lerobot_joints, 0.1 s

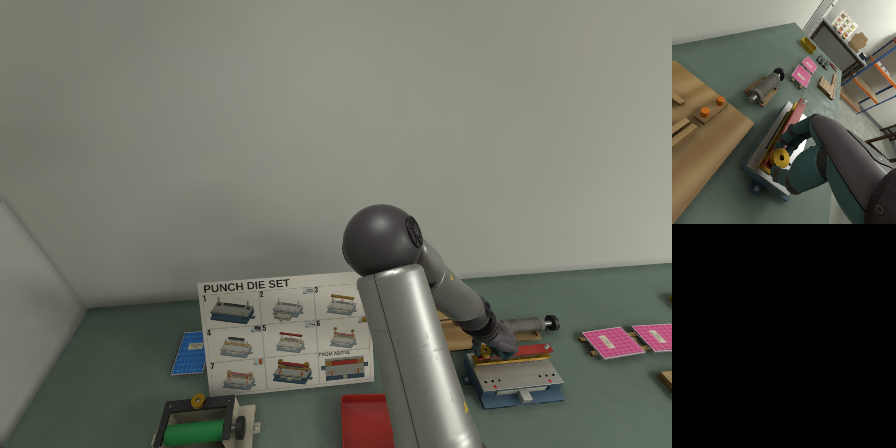R joints -12 52 -46 113 8 9 61, 432 -272 104, 0 2 -100, 10 -100 -2, 21, tips 16 29 124, 25 65 126, 6 64 125, -10 43 56, -22 42 51. Torso joints 766. Base. Camera 29 145 846, 79 -8 -61, -10 -100 0
{"j1.pos": -11.5, "j2.pos": 52.1, "j3.pos": -45.7, "j4.pos": 113.4, "j5.pos": 7.7, "j6.pos": 9.4, "j7.pos": 61.1, "grip.pos": 21, "thumb_x.pos": 16.3, "thumb_y.pos": 28.5, "thumb_z.pos": 124.1, "index_x.pos": 25.0, "index_y.pos": 64.6, "index_z.pos": 125.8, "middle_x.pos": 5.5, "middle_y.pos": 63.5, "middle_z.pos": 124.8, "ring_x.pos": -9.7, "ring_y.pos": 42.8, "ring_z.pos": 56.0, "little_x.pos": -22.0, "little_y.pos": 41.8, "little_z.pos": 51.0, "t1.pos": 766.3, "forward.pos": 0.0, "left.pos": 0.0, "turn_left.pos": 0.0}

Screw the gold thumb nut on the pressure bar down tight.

{"j1.pos": -17.9, "j2.pos": 63.7, "j3.pos": -55.0, "j4.pos": 100.5, "j5.pos": 17.1, "j6.pos": 39.8, "j7.pos": 86.4, "grip.pos": 6, "thumb_x.pos": 18.8, "thumb_y.pos": 46.7, "thumb_z.pos": 118.2, "index_x.pos": 22.0, "index_y.pos": 50.4, "index_z.pos": 120.7, "middle_x.pos": 5.4, "middle_y.pos": 55.7, "middle_z.pos": 121.8, "ring_x.pos": -9.8, "ring_y.pos": 43.1, "ring_z.pos": 56.0, "little_x.pos": -21.5, "little_y.pos": 41.1, "little_z.pos": 51.7, "t1.pos": 766.4, "forward.pos": -0.1, "left.pos": 0.0, "turn_left.pos": 0.0}
